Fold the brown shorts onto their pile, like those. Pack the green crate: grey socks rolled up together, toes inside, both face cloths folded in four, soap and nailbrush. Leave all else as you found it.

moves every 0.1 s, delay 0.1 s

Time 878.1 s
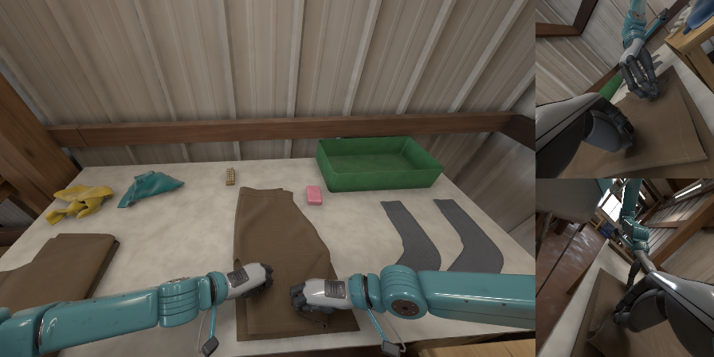C542 R524641291466594507408466520003t515538624i521556625m504556625e623572265 L501642303531593520422537450002t515462625i521444625m504445625e398593262 E500542

R505502500 L498504499
R508501499
R511501498t500498501
R512501497 Lt500510501
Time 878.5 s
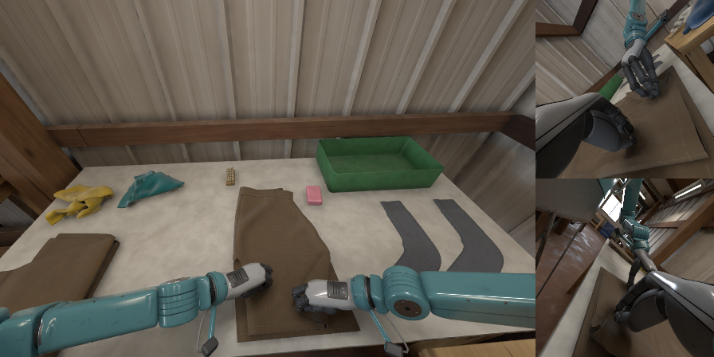C542 R526642291466594507408466520001t515540624i521556625m504556625e624570266 L501642303531593520422537450003t515462625i521444625m504445625e398593262 E500542

R513501497t500497501
R514501497t500496501
R514501497 L499504500
R514501497t500495501 Lt500509502
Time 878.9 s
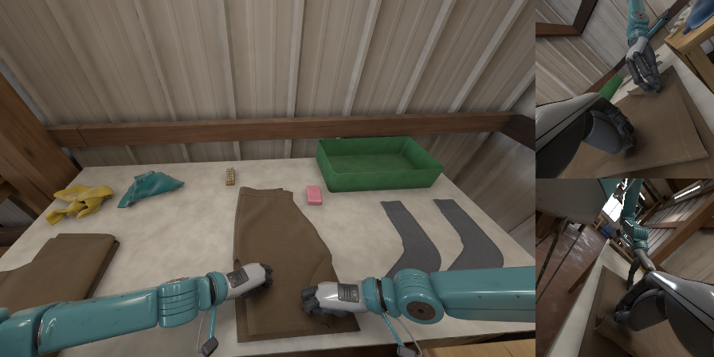C542 R532642289466594507408465520001t515540624i521556625m504556625e625559270 L501642303531593520422537450004t515463624i521444625m504445625e398593262 E500542

R514501497
R514501497t500495501
R514501497t500494502 Lt500508502
R514502497
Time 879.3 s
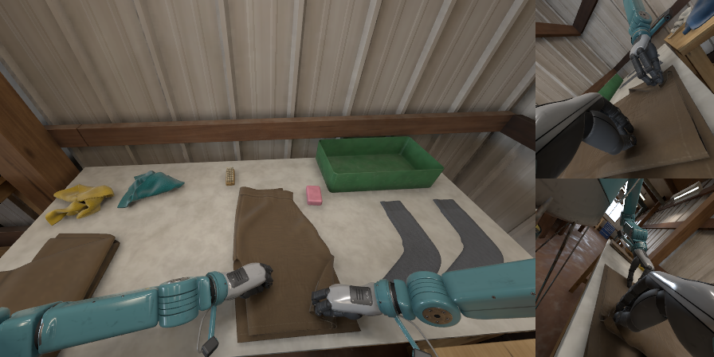C542 R538642288466594507408465520002t515539624i521556625m504556625e625553271 L501642303531593520422537450004t515463624i521444625m504445625e398593262 E500542

R514502497 Lt499508502
R514502496
R514501497t500494501 Lt499507502
R514501497t500495501
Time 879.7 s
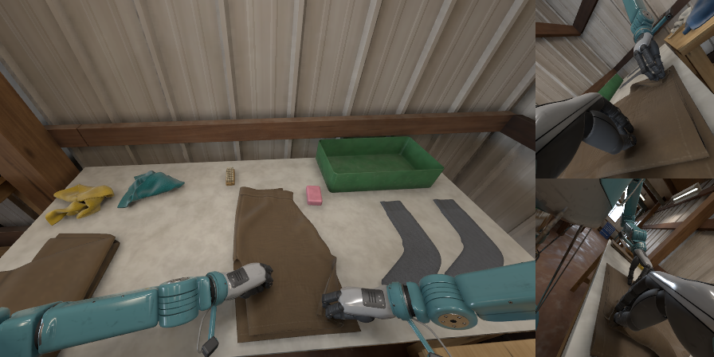C542 R544642287466594507408465520004t515537625i521556625m504556625e627551269 L501642303531593520422537450004t515463624i521444625m504445625e398593262 E500542

R514501497
R514501497
R514501497
R514501497t500497500
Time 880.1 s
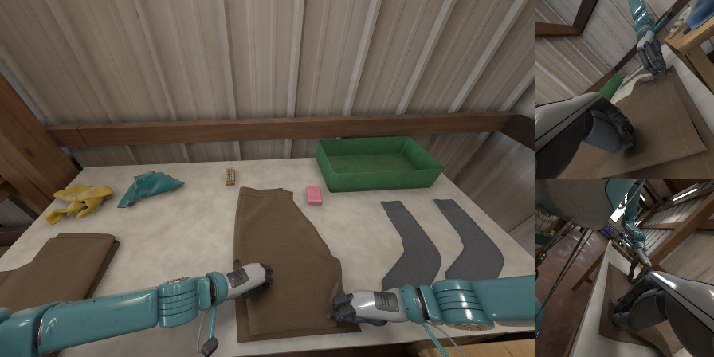C542 R550642285466594507408466520005t515536625i521556625m504556625e631550262 L501642303531593520422537450003t515463625i521444625m504445625e398593262 E500542

R513501498t500498500
R511500498t500499500
R509501499t500501500
R506501499t500503499 Lt500507501
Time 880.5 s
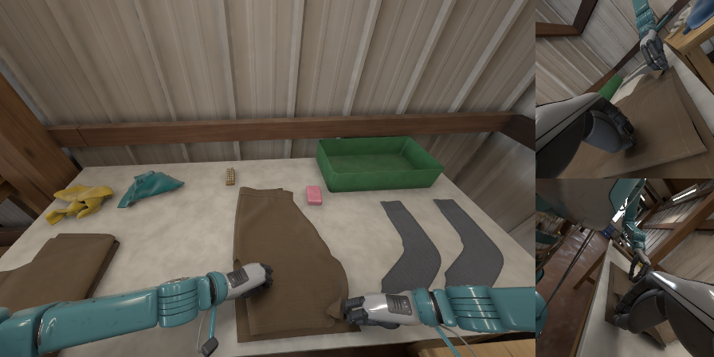C542 R555642284466594507408466520007t515534625i521556625m504556625e633550258 L501642303531593520422537450003t515463625i521444625m504445625e398593262 E500542

R503501499
hold
Rt500501500 Lt499506501
hold
L499504500
R501498501
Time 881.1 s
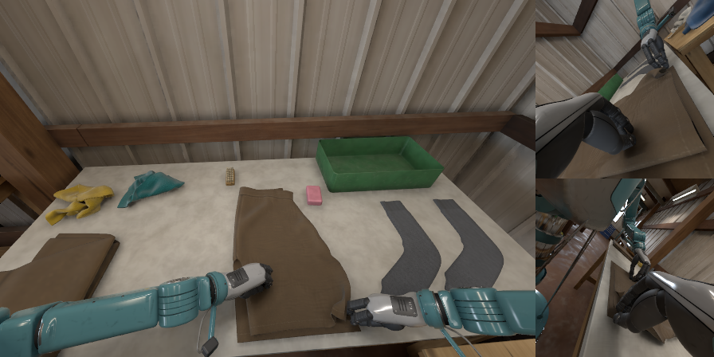C542 R556642284466594507408466520004t515537624i521556625m504556625e633550257 L501642303531593520422537450003t515462624i521444625m504445625e398593262 E500542

R506489501
R512479501 Lt500506502
R515474501
R514475501 Lt500505502
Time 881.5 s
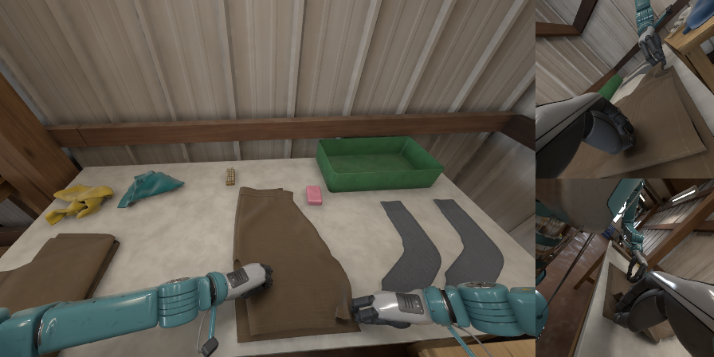C542 R559636284466594507408466520004t515537624i521556625m504556625e637547247 L501642303531593520422537450003t515462624i521444625m504445625e398593262 E500542

R509485500
hold
R500500500
hold
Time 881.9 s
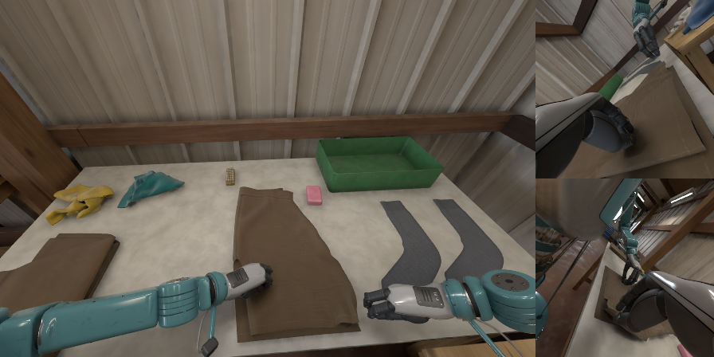C542 R562631284466594507408466520004t515537624i521556625m504556625e638547242 L501642303531593520422537450002t515462625i521444625m504445625e398593262 E500542

hold
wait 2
Re500504495
hold
Re500505493
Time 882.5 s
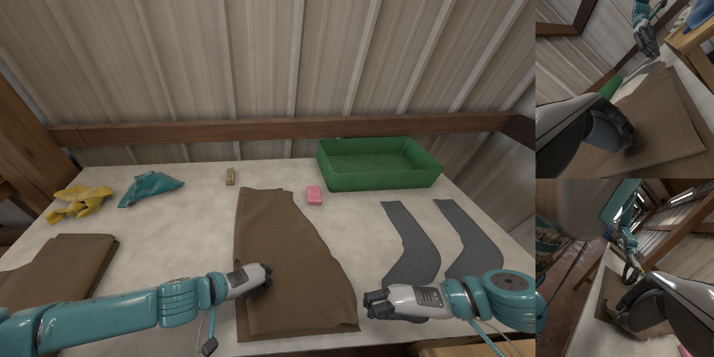C542 R562631284466594507408466520004t515537624i521556625m504556625e638548240 L501642303531593520422537450002t515462625i521444625m504445625e398593262 E500542

hold
Re499505494 Lt499506501
hold
hold
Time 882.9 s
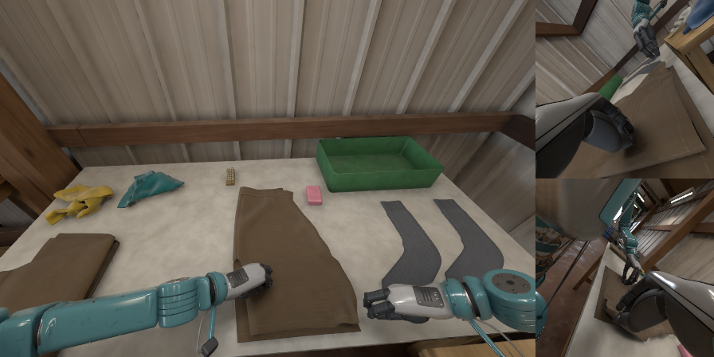C542 R562631284466594507408466520004t515537624i521556625m504556625e639550238 L501642303531593520422537450002t515462624i521444625m504445625e398593262 E500542

Re499502497
hold
Re499504495
hold
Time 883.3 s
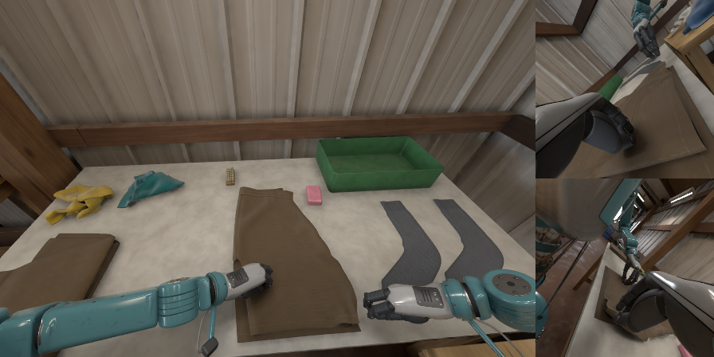C542 R562631284466594507408466520004t515537624i521556625m504556625e639551238 L501642303531593520422537450003t515462624i521444625m504445625e398593262 E500542

Lt500506501
Re499503497
hold
hold
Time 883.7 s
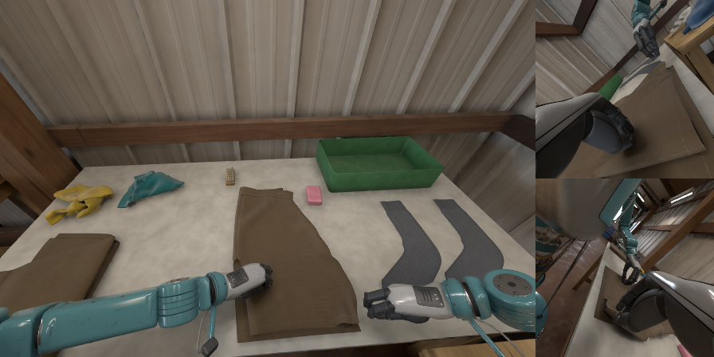C542 R562631284466594507408466520004t515537624i521556625m504556625e639551237 L501642303531593520422537450003t515462624i521444625m504445625e398593262 E500542

Re500503496
hold
hold
Re500504496
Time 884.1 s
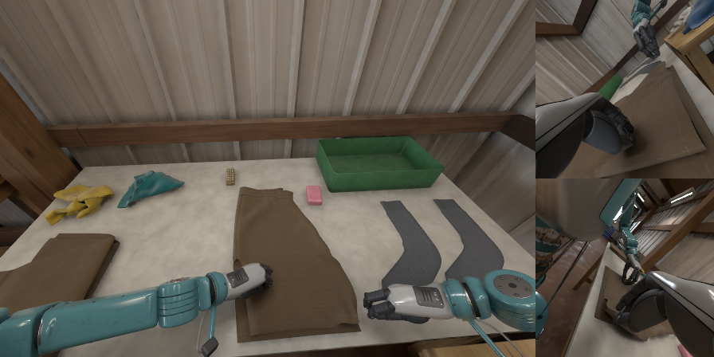C542 R562631284466594507408466520004t515537624i521556625m504556625e639553235 L501642303531593520422537450003t515462624i521444625m504445625e398593262 E500542

hold
Re500505494
Lt500505502
Re500504495
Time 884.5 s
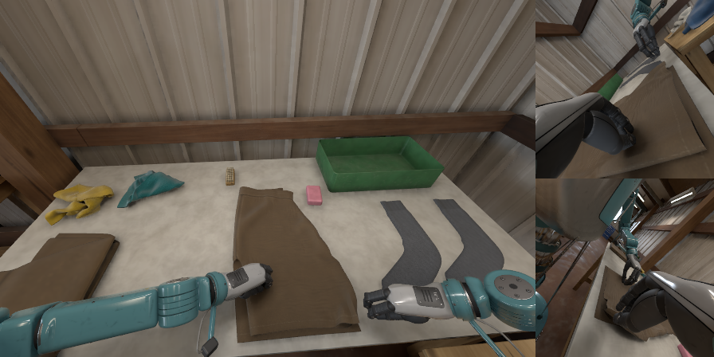C542 R562631284466594507408466520004t515537624i521556625m504556625e638554234 L501642303531593520422537450003t515462624i521444625m504445625e398593262 E500542

Re500505494
Re499508493
Re499509491
R500500501t500495500i500505500m500505500 L499503501500499501500t499511501i500495500m500495500
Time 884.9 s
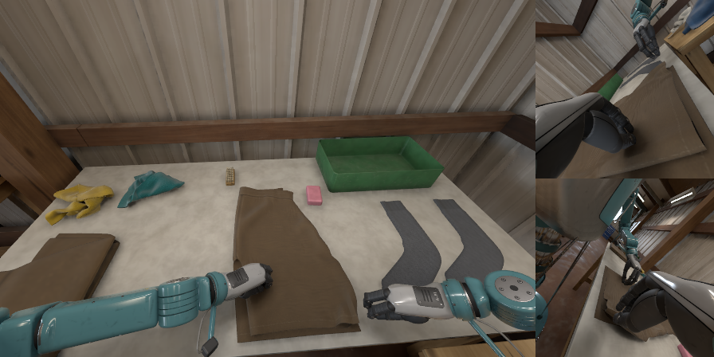C542 R562631284466594507408466520004t515537624i521556625m504556625e638558231 L501642303531593520422537450002t515462624i521444625m504445625e398593262 E500542

R499498502500501499500t500489500i500511500m500511500 L499500501499498501500t499518501i500489500m500489500
R498495504500502497500t500484500i500516500m500515500 L498494503498495503500t499526500i500485500m500485500
R497491506499504496500t500482500i500518500m500516500 L497486504497492504500t499532499i500483500m500484500
R496489509499505496500t500482500i500518500m500518500 L496481506496489505500t500533497i500483500m500483500
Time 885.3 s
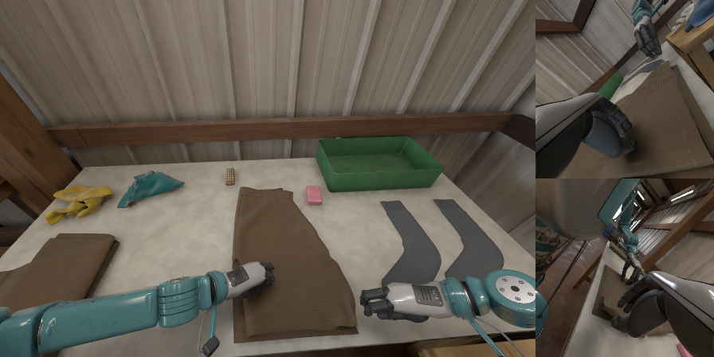C542 R562630285469595507408468522029t515525624i521569625m504569625e638556231 L500640303527594520423534445032t515478625i521432625m504432625e398593262 E500542

R496489510499505496500t500482500i500517500m500518500 L496479509495487506500t500524497i500482500m500482500
R496491510499505496500t500485500i500514500m500515500 L496482512494485505500t500508500i500484500m500484500
R496493510499505496500m500509500 L495487514495484504500t501497502i500490500
R495495509499505497500 L495492516496484503500t500494502m500495500
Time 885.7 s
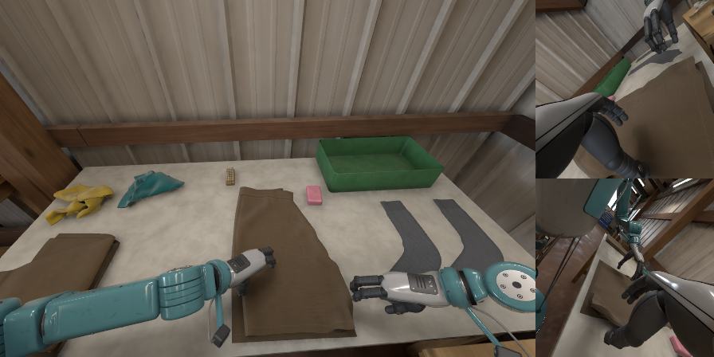C542 R561626289475597508408474530070t515504625i521590625m504590625e638556233 L498633307517597517434524429079t515505623i521410625m504411625e402594266 E500542

R496496508499505498500 L495494517496484503500
R496496508499505498500t500499500 L496495518495484503500t500498500e516503512
R496497508499504498500 L497496517495484503500e517502512
R495497509499504498500 L496497517496484503500e517502511
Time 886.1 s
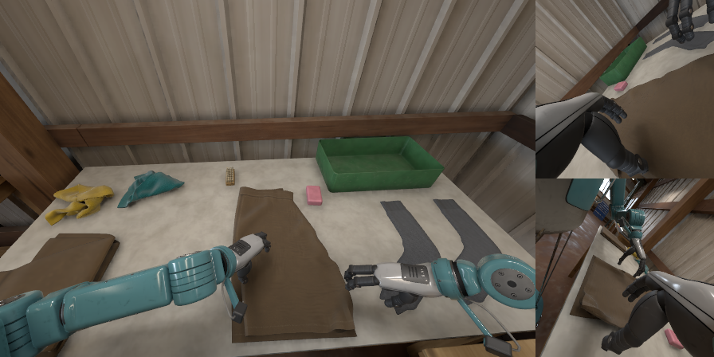C542 R559624293480598508409478536075t515501625i521592625m504592625e638559234 L496630314510599513451516414076t515499625i521408625m504408625e409596270 E500542

R496497509499504498500 L496496517496484503500
R496497508499504498500 L495497517496484503500
R496497509500505498500 L496497517496484502500
R495496509499505498500 L496499516496484502500
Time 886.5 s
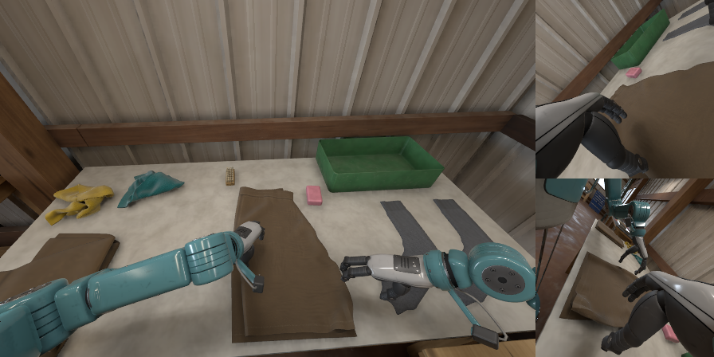C542 R557623296483598507411481542076t515501625i521592625m504592625e636563235 L493629321503600508472509404076t515499624i521408625m504408625e416597274 E500542

R494496510499505498500 L497501515496483502500
R494497511499505498500 L498505513496484501500
R494497511499506498500 L499507511496486501500
R495497509500505498500 L500507508497489501500
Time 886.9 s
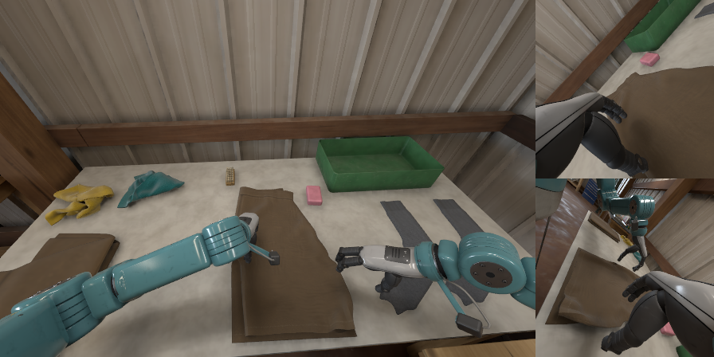C542 R555621301486599507414485549076t515501625i521592625m504592625e634570238 L492630327500600502495502400076t515499624i521408625m504408625e424598276 E500542

R496498506500503499500 L500504505499492500500
R498499504500502500500 L500502503499496500500
R499500502
L500500500500500500500
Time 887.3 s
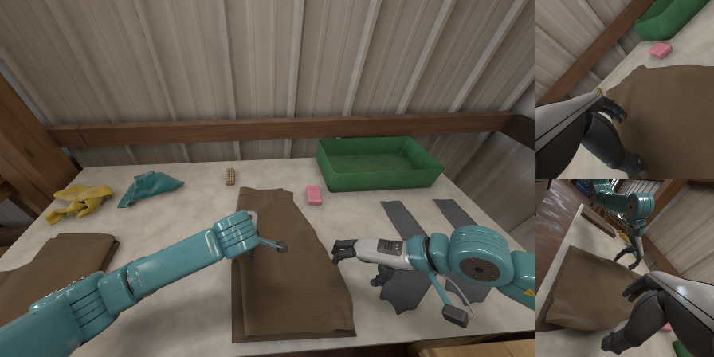C542 R554620303488599507416486553076t515501625i521592625m504592625e633572239 L492631329500600499505499400076t515499624i521408625m504408625e427599277 E500542

hold
hold
hold
R498499500500499501500
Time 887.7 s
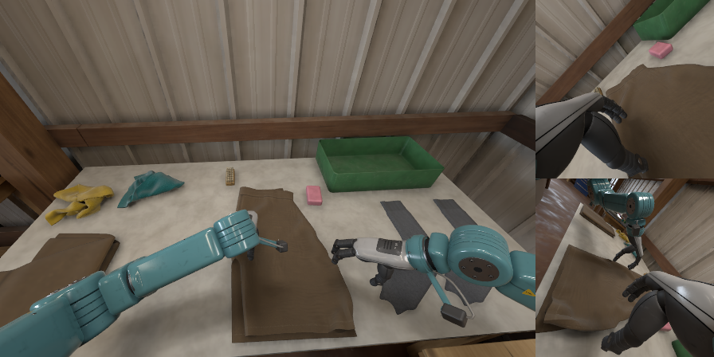C542 R554621303488599508416486553076t515501625i521592625m504592625e633572239 L492631329500600500505500400076t515499624i521408625m504408625e427599277 E500542

R494497500501498503500
R487493501502497507500
R479489502503496511500
R473483503505496515500
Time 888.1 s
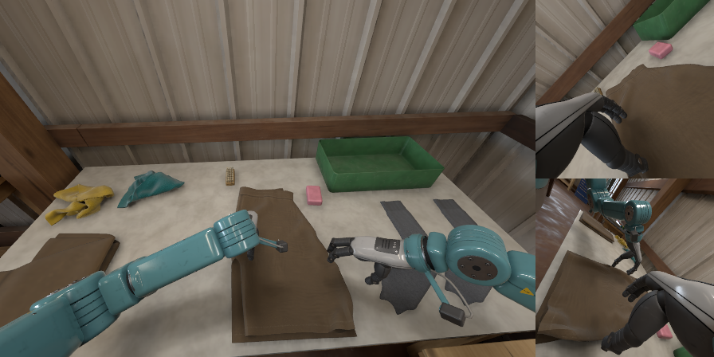C542 R548618304478597509416477549076t515501625i521592625m504592625e632574240 L492631329500600500505500400076t515499624i521408625m504408625e427599277 E500542

R468477505507496519500e495509504
R466470508508496523500e494509506
R466464512510498526500e492512507
R469459517511502527500e491514508
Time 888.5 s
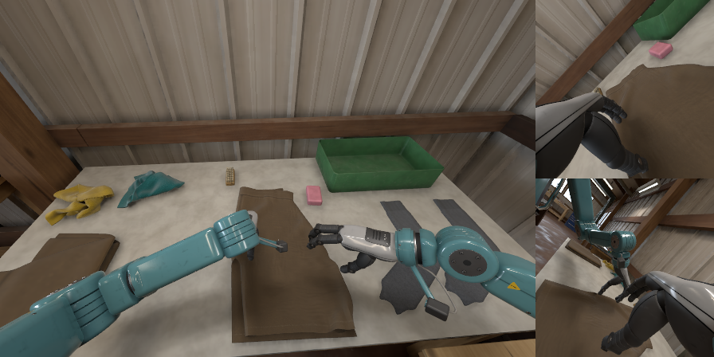C542 R533605307449584518426446540076t515501625i521592625m504592625e629579242 L492631329500600500505500400076t515499624i521408625m504408625e427599277 E500542

R474455522511507528500e488516509
R480454528510511528500e487517510
R488457534508516527500e485517511
R497465540504520524500e484517512
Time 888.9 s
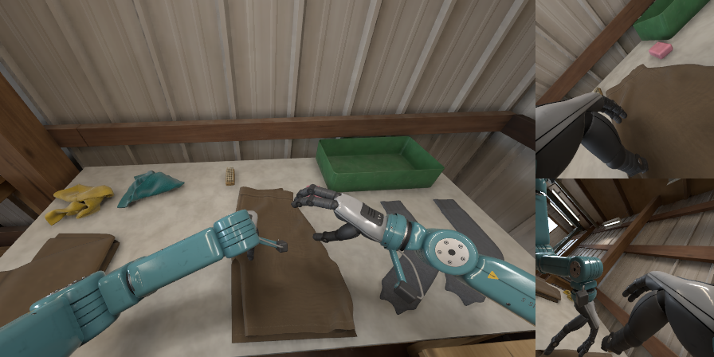C542 R524587317427559535454420538076t515501625i521592625m504592625e626583245 L492631329500600500505500400076t515499624i521408625m504408625e427599277 E500542

R504476543500524520500e482518512
R509491544495527515500e481518513 L500501500
R511507542489527509500e480517513
R510521538483526503500e479515514
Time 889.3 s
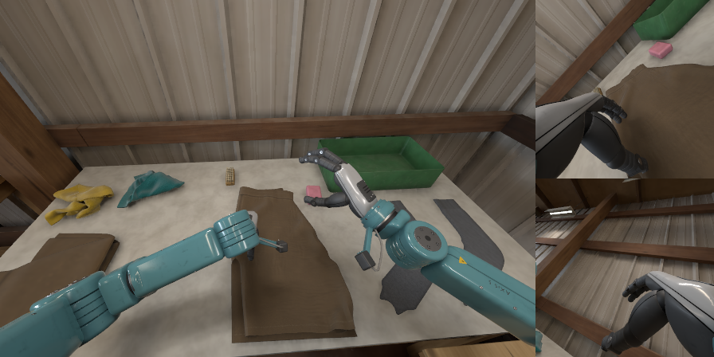C542 R526579336431541559492414550076t515501625i521592625m504592625e619590251 L492631329500600500505500400076t515499624i521408625m504408625e427599277 E500542

R508536530478523496500e478514514
R506547520474519490500e478513514
R505553510472515486500e478512513
R505550500472511483500e479510511
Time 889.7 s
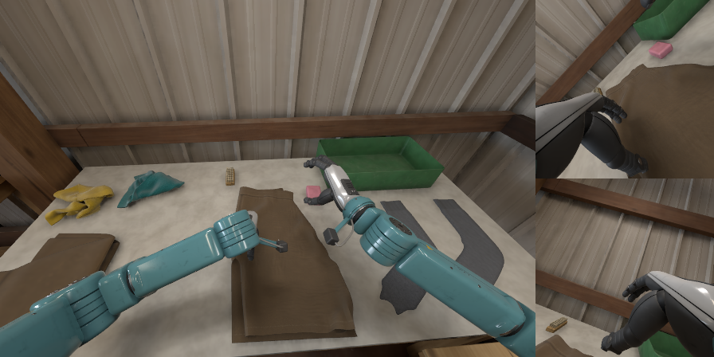C542 R531599348457570558506438579076t515501625i521592625m504592625e607597258 L492631329500600500505500400076t515499624i521408625m504408625e427599277 E500542

R506545492474507482500e480509509
R508539487475504483500e482509507
R510532484477502484500e483508505
R511525483480501485500e485507504
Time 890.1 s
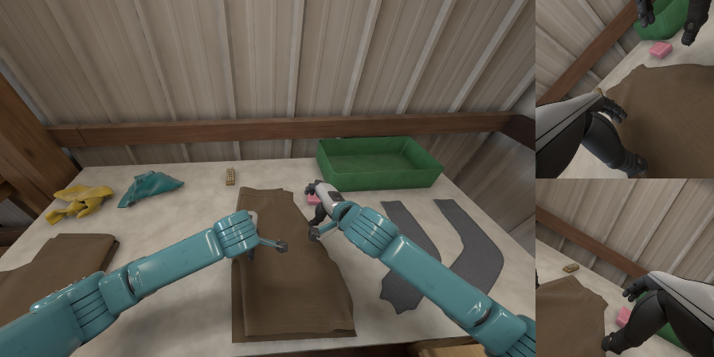C542 R535617342480593530500469595076t515501625i521592625m504592625e600601261 L492632329500600500505500400076t515499624i521408625m504408625e427599277 E500542

R511520482482500487500e487506503
R510516483484499489500e489505502
R509511485487499492500e490504502
R507508488489499494500e492503501
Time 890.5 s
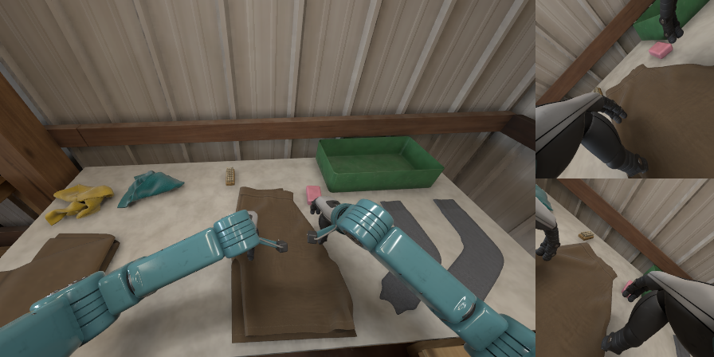C542 R540624334496600508496492600076t515501625i521592625m504592625e595603261 L492632329500600500505500400076t515499624i521408625m504408625e427599277 E500542

R505506491492499495500e494502501
R502503495
hold
R500500500
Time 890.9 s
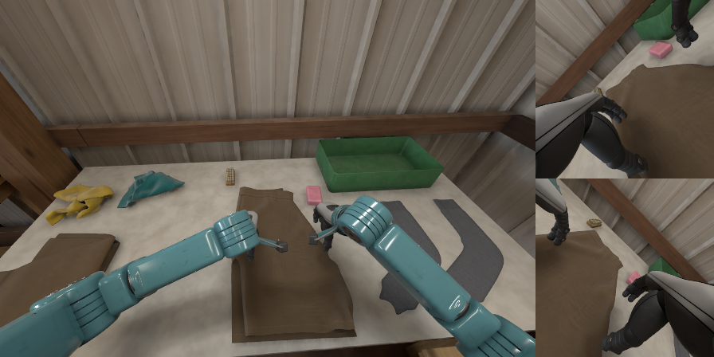C542 R541626331500600500495500600076t515501625i521592625m504592625e594604261 L492632329500600500505500400076t515499624i521408625m504408625e427599277 E500542

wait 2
R499504500499500500500 L500502500
R497508500499499500500 L499505500
R494516499500498500500 L497510500500502500500
R492523499500498500500 L496514500
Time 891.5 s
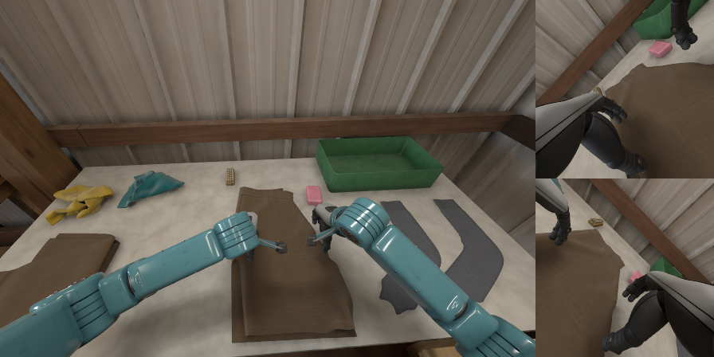C542 R540629331500600500494500600076t515501625i521592625m504592625e593605261 L492634329500600500504500400076t515499624i521408625m504408625e426599276 E500542

R490527499500497500500 L495516500500503500500
R490527500500497500500 L495516500500503500500e491501496
R492520500 L496512499e493500497
R496512500500499500500 L498507499e496500498
